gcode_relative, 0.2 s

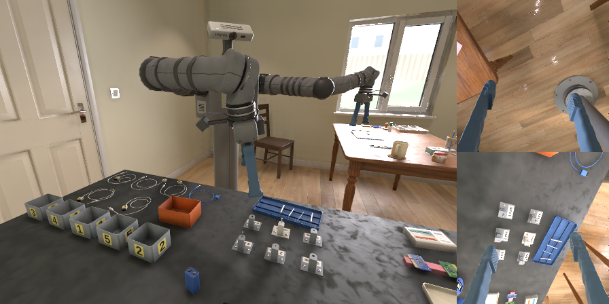R 645 -328 186, -6 24 -97, -86 48 18, 124. L 441 615 204, 0 0 -100, 0 -100 0, 124. Camera 1030 -643 407, -80 51 -30, 54 84 0

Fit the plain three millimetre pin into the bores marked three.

T1 G91 G1 X7.6 Y-12.4 Z-0.9 A-7.0 B-1.2 C8.7 S124.0
